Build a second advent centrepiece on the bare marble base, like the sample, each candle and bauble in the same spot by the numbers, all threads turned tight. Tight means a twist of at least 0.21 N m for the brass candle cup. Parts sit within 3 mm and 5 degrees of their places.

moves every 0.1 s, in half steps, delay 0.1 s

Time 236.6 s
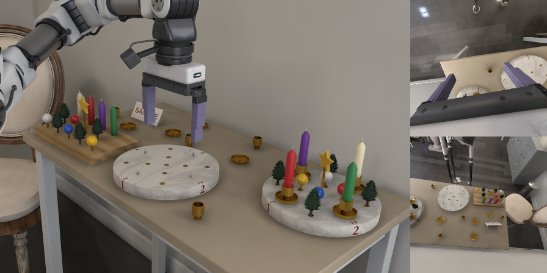C521 R489580451499600501424499565110e430537517

hold
B501502500
B505506501
B511512502
B517518504
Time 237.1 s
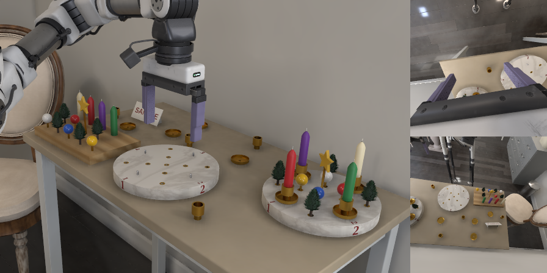C521 R489579453499600501424499565110e430537518

B523524505
B527529506
B531534506
B534538507
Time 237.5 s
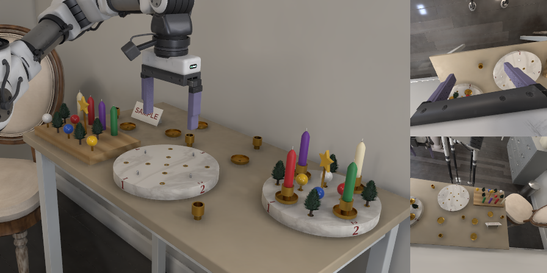C521 R487580469499600501423499564110e427537531

B538541508
B540543509
B541544509
B541545509
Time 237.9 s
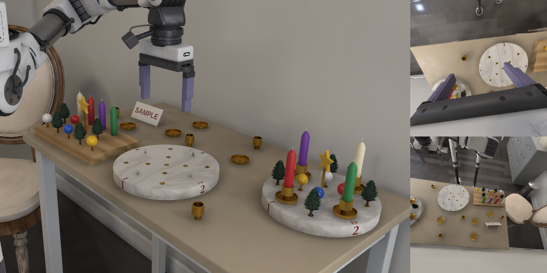C521 R482580495499600501422499562110e421537554

B540544508
B539543508
B537541508
B535538508
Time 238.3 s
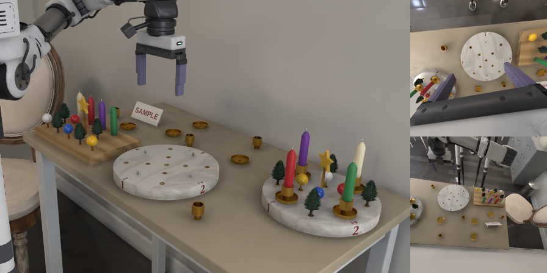C521 R476580521499600501420499561110e414537580

B532534507
B528529506
B523524505
B517519503
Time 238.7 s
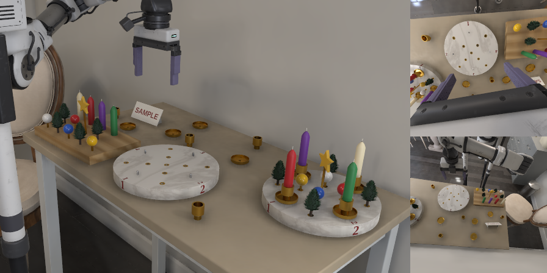C521 R472580542499600500419499559110e408537601

B512513502
B506507501
hold
hold
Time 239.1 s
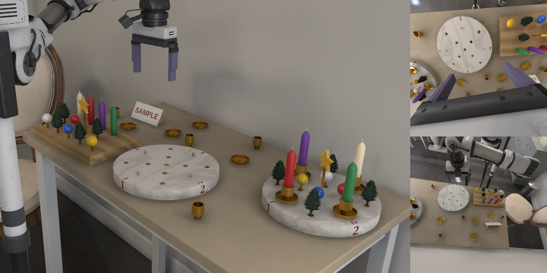C521 R470580549499600500419499559110e405537609

hold
hold
R502498501500500500460
R513492503500500500460
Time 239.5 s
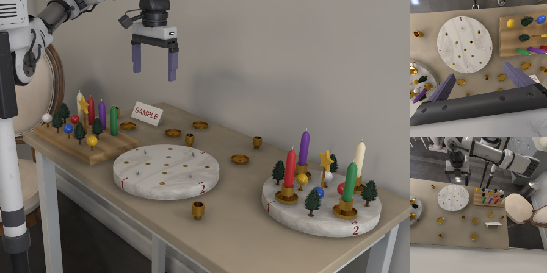C521 R470580549499600501419499559110e405537609

R527490504500500500460
R549514512500500500462
R568546518
R580566519
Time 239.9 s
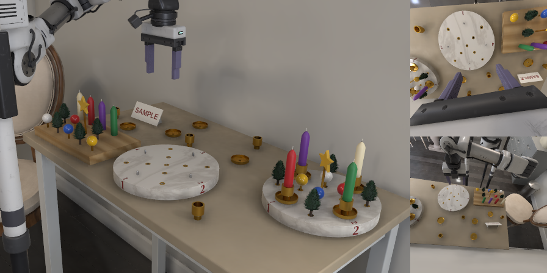C521 R477581550499600501419499559070e409537608

R583572519
R583572519
R583572519500500497500
R584572520
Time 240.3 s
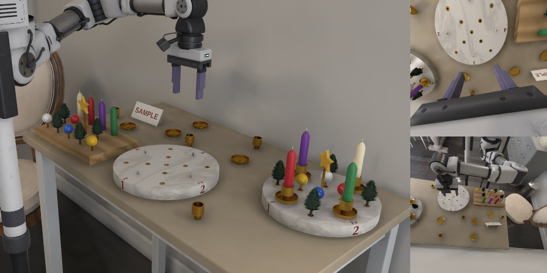C521 R494595554499600500419499559067e420544606

R586572519
R586570519
R583570519
R583570519
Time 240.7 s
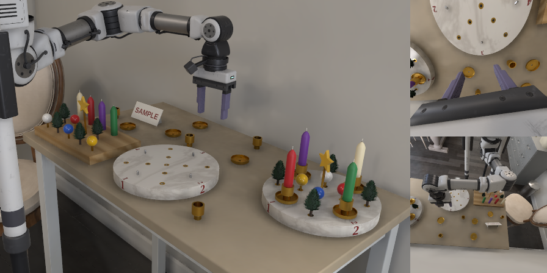C521 R511610558499600500419499559067e431552603

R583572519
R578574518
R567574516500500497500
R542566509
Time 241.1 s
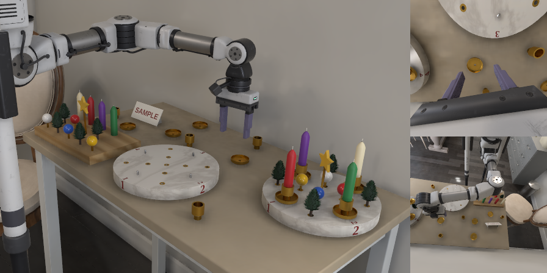C521 R527624562499600500419499559067e443561596

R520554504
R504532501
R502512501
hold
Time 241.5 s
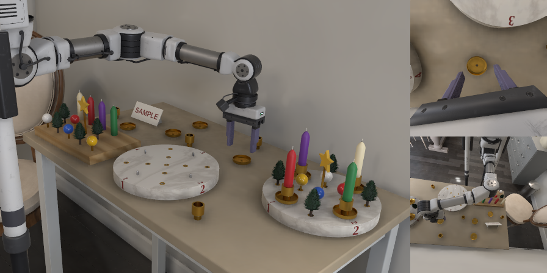C521 R531634562500600500419500559067e447567593

hold
hold
R515492497
R535488495
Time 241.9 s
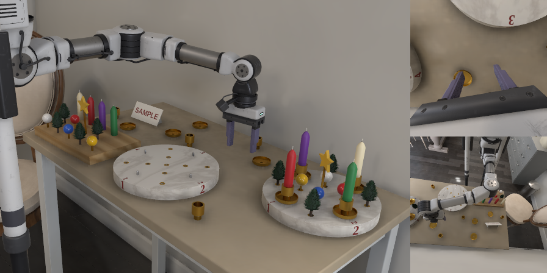C521 R531634563500600500419500559067e446567593

R562508491
R576538490
R556558492
R525556498
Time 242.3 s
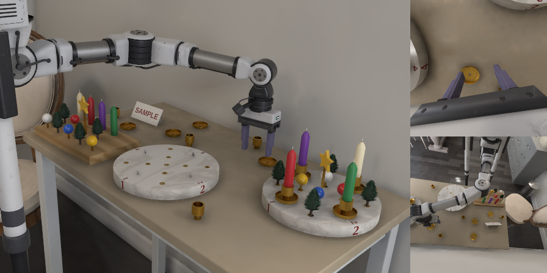C521 R544637561499600499419500559067e455569584

R506536502
hold
R500514503503500500460
R499514504502500501460
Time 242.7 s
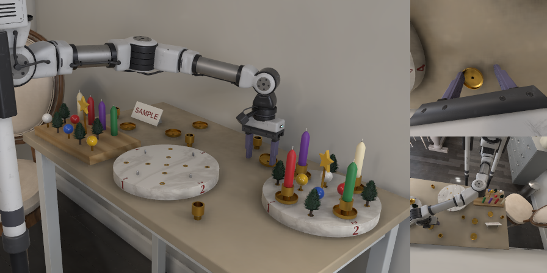C521 R545642560501600499419501559067e458573581

R499514504503498503460
R499514504503498503500
R498514506503498503460
R493516505502500504460
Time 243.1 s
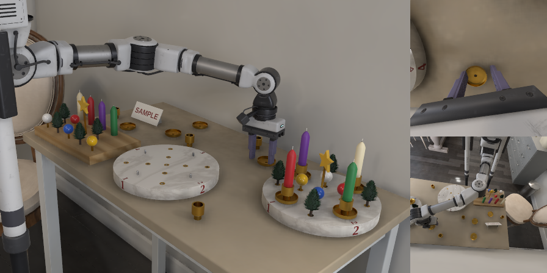C521 R546641560502600499419502559044e458573581

R495516503502500504460
hold
hold
hold
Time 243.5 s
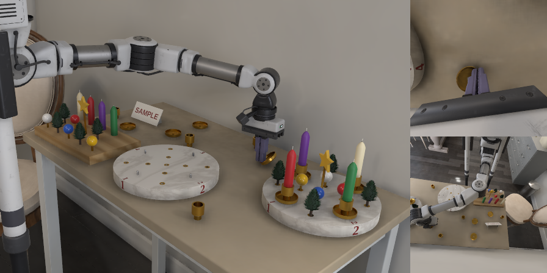C521 R545642561501600499419501559002e457573581

hold
hold
R497498500502500501540
R497484500502500501540
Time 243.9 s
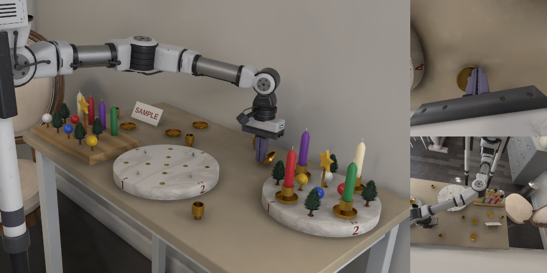C521 R545642561501600500419501559002e458573581

R499466502499500502540
R500452500499500502540
R500466500500500500540
R500490500500500500540
